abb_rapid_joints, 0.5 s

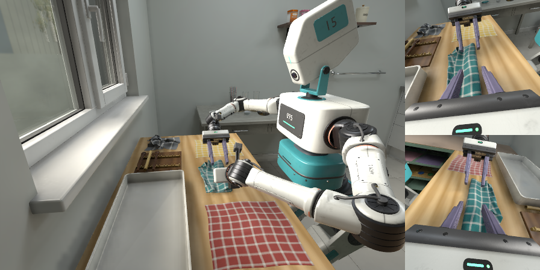R joints 77 60 -86 111 -50 46 -62, 418 -60 37, -1 85 -53, 100 2 0, 54. L joints 72 61 -80 113 -55 46 -58, 415 63 37, 1 -85 -53, -100 -2 0, 53. Torso joints 213. Base. Camera 561 803 485, -7 -94 -34, -100 8 -1
T_ROB_R: MoveAbsJ [77.1,59.9,-86.0,110.9,-49.8,46.3,-62.0], vmax, fine, tool0;
T_ROB_R: g_MoveTo 54.1;
T_ROB_L: MoveAbsJ [72.0,61.3,-80.0,113.2,-54.6,46.4,-57.5], vmax, fine, tool0;
T_ROB_L: g_MoveTo 53.1;
Set_torso [212.9];
Set_base [0.0,0.0,0.0];

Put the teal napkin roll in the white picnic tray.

T_ROB_R: MoveAbsJ [76.0,58.7,-86.6,110.7,-50.9,44.7,-62.1], vmax, fine, tool0;
T_ROB_L: MoveAbsJ [70.9,60.0,-80.8,113.0,-56.0,44.8,-57.5], vmax, fine, tool0;
